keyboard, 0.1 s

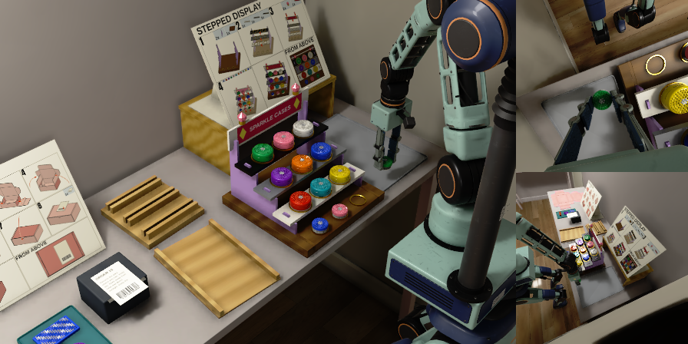R 340 1123 1529, 0 100 1, -77 1 -63, 39. Base. Camera 1206, -1 61 79, 100 1 0

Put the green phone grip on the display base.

> a3 s20 q1 x3
